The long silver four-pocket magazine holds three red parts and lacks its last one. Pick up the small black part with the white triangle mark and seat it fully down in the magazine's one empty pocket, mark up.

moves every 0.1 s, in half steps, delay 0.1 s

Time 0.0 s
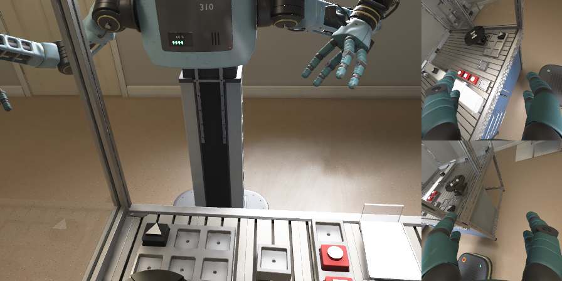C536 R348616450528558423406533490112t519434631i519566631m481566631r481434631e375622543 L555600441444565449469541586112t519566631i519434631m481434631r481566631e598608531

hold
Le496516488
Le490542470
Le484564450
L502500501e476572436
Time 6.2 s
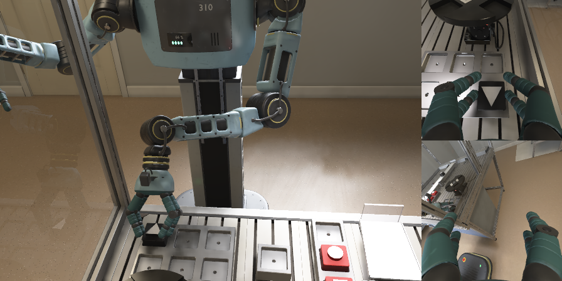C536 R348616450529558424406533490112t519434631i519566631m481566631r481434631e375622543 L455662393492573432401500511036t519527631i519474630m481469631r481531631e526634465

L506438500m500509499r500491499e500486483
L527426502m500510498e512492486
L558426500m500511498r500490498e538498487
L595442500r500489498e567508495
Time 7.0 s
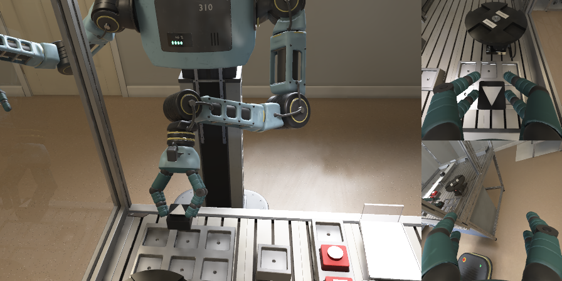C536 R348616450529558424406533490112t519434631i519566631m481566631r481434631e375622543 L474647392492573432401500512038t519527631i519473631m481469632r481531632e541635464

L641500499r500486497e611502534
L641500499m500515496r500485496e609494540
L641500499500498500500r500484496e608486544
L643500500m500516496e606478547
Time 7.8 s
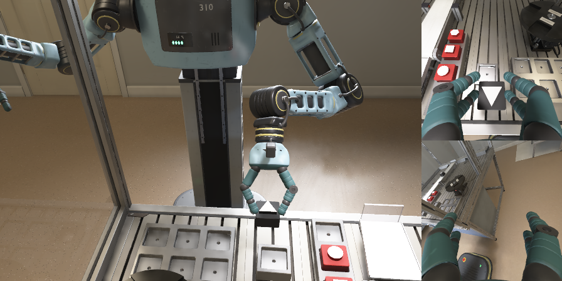C536 R348616450529558424406533490112t519434631i519566631m481566631r481434631e375622543 L520647391492573432401499511038t519527631i519473631m481470631r481530632e578632478

L632500499m500519495
L617504500m500520495r500480495
L595512500
L567520499m500521495r500479495
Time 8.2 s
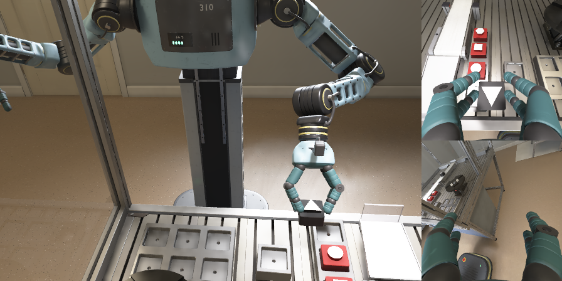C536 R349616450529558424406533490112t519434631i519566631m481566631r481434631e375622543 L543647391492573432401499511038t519527631i519473631m481470631r481530631e592623488

L540526501r500479494
L519522501m500522494r500478494
L507514503m500523494
Lr500477494
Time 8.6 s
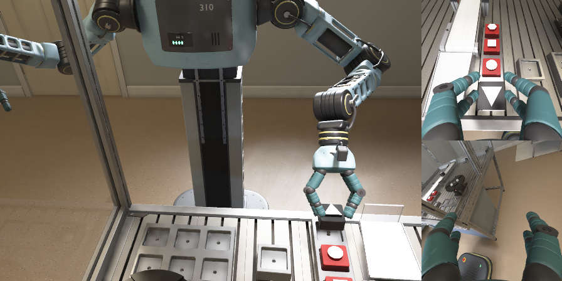C536 R349616449529558424406533490112t519434631i519566631m481566631r481434631e375622543 L551651391492573432401499511038t519527631i519473631m481470631r481530631e596620493

Lm500524493
Lr500476493
Lm500525493r500475493
hold
Lm500526492r500474492
L501498503
Lm500527492r500473492
L501496503
Lm500528491r500472491
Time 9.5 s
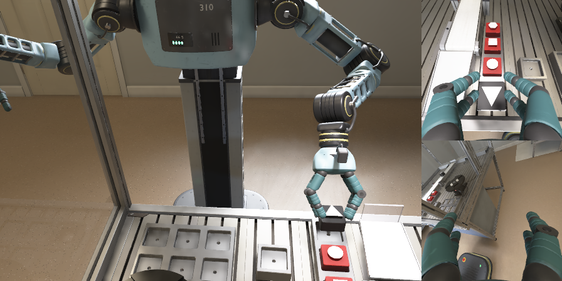C536 R348616450529558424406533490112t519434631i519566631m481566631r481434631e375622543 L552652391492573432401500511038t519527631i519473631m481470631r481530631e596620493

L501498503
Lm500529491r500471491
hold
Lm500530490r500470490
hold
L500506500m500531490r500469490
L500514500
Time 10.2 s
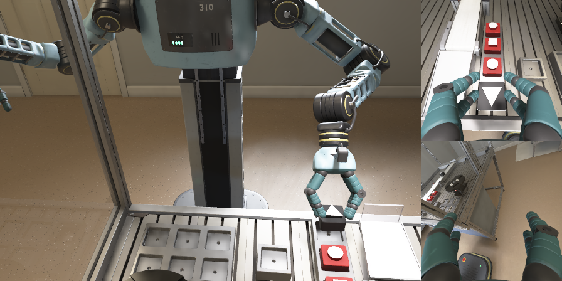C536 R348616450529558424406533490112t519434631i519566631m481566631r481434631e375622543 L552652391492573432401500511038t519527631i519473631m481470631r481530631e596620493

L499520497m500532489r500468489
L499522497
L499520497500502500500m500533489
L501516498r500467489
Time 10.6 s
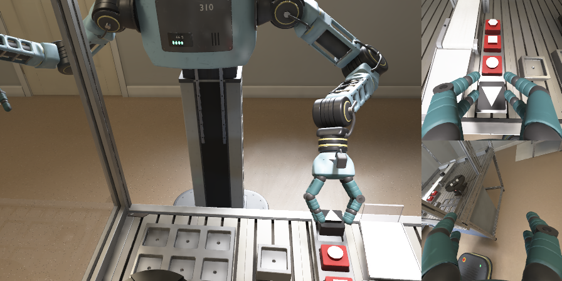C536 R348616449529558424406533490112t519434631i519566631m481566631r481434631e375622543 L551655390492573432401500511038t519527631i519473631m481470631r481530631e595621493

L502514501r500467488
L502512501m500534488r500466487e500498500
L501512503e500498500
L501512503m500535487r500465487
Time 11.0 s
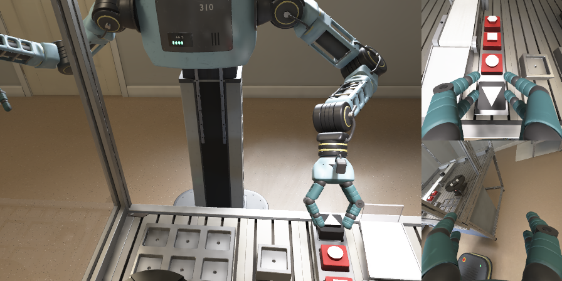C536 R348616450529558424406533490112t519434631i519566631m481566631r481434631e375622543 L551658390492573432401500512038t519527631i519473631m481470631r481530631e594622493

L501514503
L499514502m500536487r500464487
L499512502r500464486
L501512503m500536486
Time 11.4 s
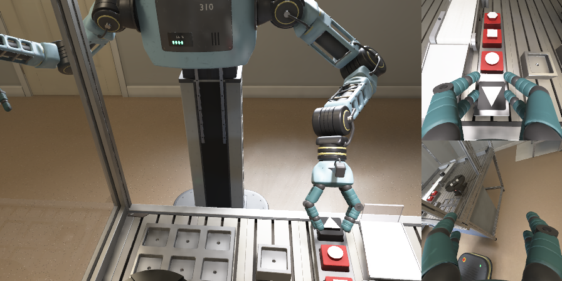C536 R348616450529558424406533490112t519434631i519566631m481566631r481434631e375622543 L551660390492573432401500512038t519527631i519473631m481470632r481530631e594622494

L501508503m500537486r500463486
Lr500463485
Lm500537485r500462485
Lm500538485
Lr500461484
hold
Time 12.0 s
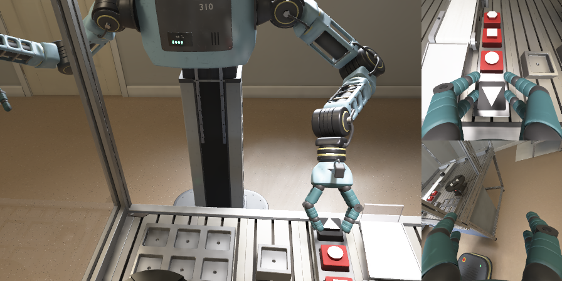C536 R348616450529558424406533490112t519434631i519566631m481566631r481434631e375622543 L551661390492573432401500512038t519527631i519473631m481470632r481530631e594623494

Lt500513500i500487500m500527490r500472490
Lm500525491r500474491
Lm500524492r500476492
Lt500504500m500522493r500478492
Lm500520494r500480493
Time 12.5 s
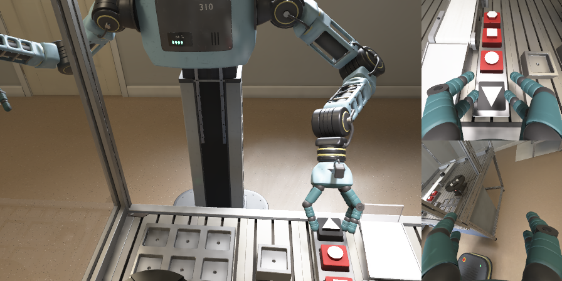C536 R348616450529558424406533490112t519434631i519566631m481566631r481434631e375622543 L551661390492573432401500512061t519539631i519462631m481470631r481530631e594623494

Lm500519494r500481494
Lm500517495r500483495
Lm500515496r500484496
Lm500513497r500486497
Lm500512497r500488497
Lm500510498r500490498
Lm500508499r500491499
Lm500506499r500493499
Lm500505500r500495500
Lm500503500r500496500
Lm500501500r500498500
Lm500500501r500499500
Lm500498500r500501500
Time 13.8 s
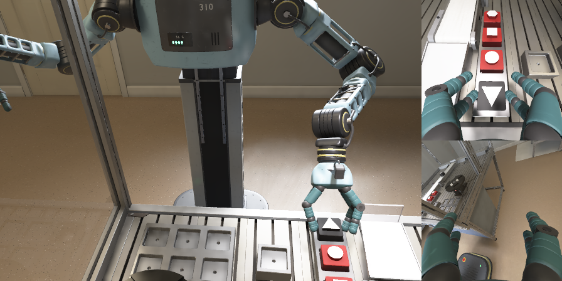C536 R348616450529558424406533490112t519434631i519566631m481566631r481434631e375622543 L551661390492573432401500512063t519540631i519461631m481468630r481532631e594623494

Lm500497500r500503500
Lm500496500r500504500
Lm500494500r500505500
Lr500506500
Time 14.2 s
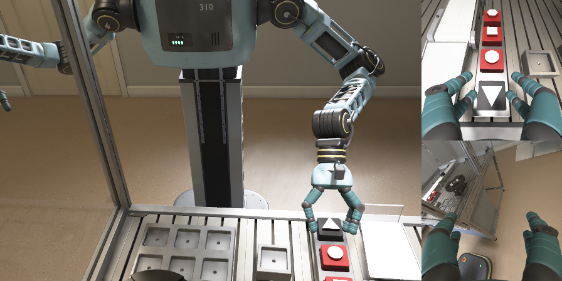C536 R348616450529558424406533490112t519434631i519566631m481566631r481434631e375622543 L551662390492573432401500512063t519540631i519461631m481466631r481534631e594623494

Lm500496500
hold
hold
L502498501
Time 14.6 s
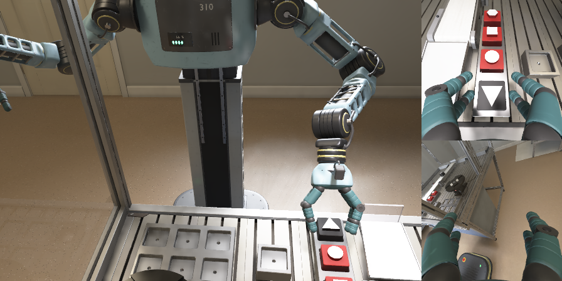C536 R348616450529558424406533490112t519434631i519566631m481566631r481434631e375622543 L551661390492573432401500512063t519540631i519461631m481461631r481539631e594623494

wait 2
L501498503
hold
L500490504
L501478507
L502462512
L503446519
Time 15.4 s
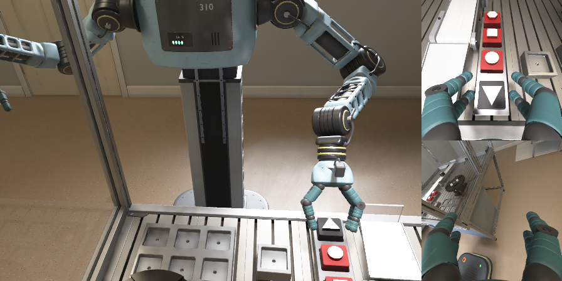C536 R348616449529558424406533490112t519434631i519566631m481566631r481434631e375622543 L551659390492573432401500512063t519540631i519461631m481461631r481539631e594623494

L505430530
L506420543e536454519
L508420555
L509428564
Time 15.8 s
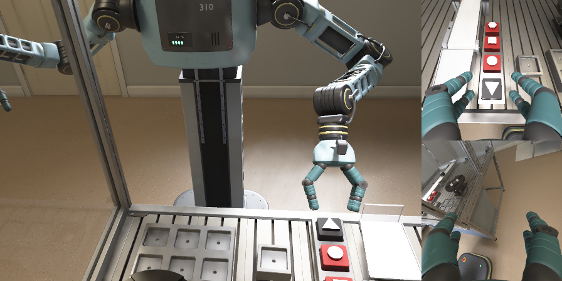C536 R348616450529558424406533490112t519434631i519566631m481566631r481434631e375622543 L552648395492573432401500512063t519540631i519461631m481461631r481539631e598618496

L508438561
L508450555
L505466541
L504482523
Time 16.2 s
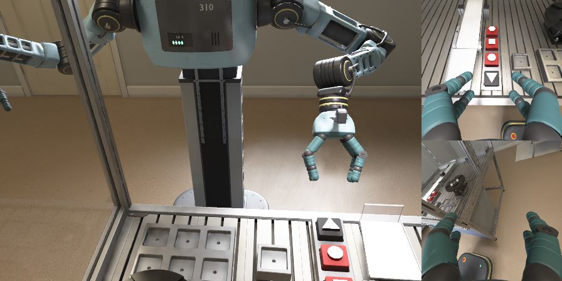C536 R348616450529558424406533490112t519434631i519566631m481566631r481434631e375622543 L553638405491573432401500512063t519540631i519461631m481461631r481539631e602613503

hold
hold
hold
hold
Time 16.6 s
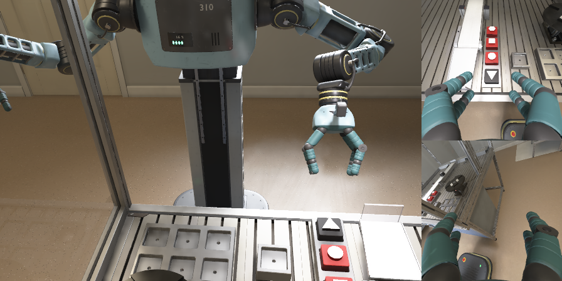C536 R348616450529558424406533490112t519434631i519566631m481566631r481434631e375622543 L553636407492573432401500512063t519540631i519461631m481461631r481539631e602613505

hold
L501498503
hold
hold
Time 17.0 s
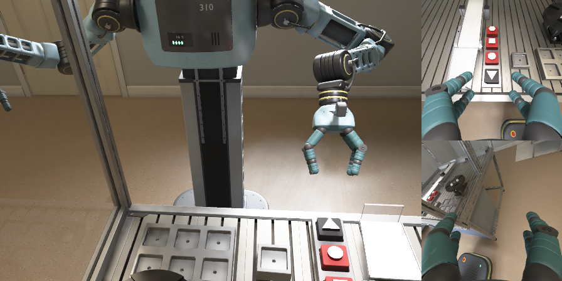C536 R348616450529558424406533490112t519434631i519566631m481566631r481434631e375622543 L553636407492573432401500512063t519540631i519461631m481461631r481539631e602613505

hold
hold
hold
hold
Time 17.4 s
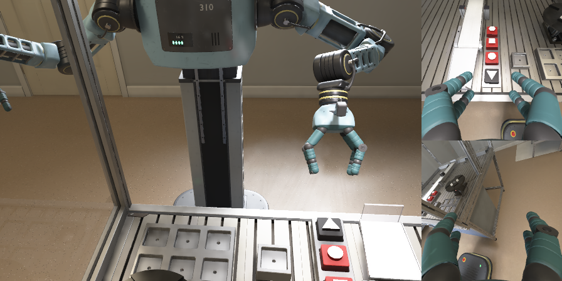C536 R348616450529558424406533490112t519434631i519566631m481566631r481434631e375622543 L553636407492573432401500512063t519540631i519461631m481461631r481539631e602613505

done
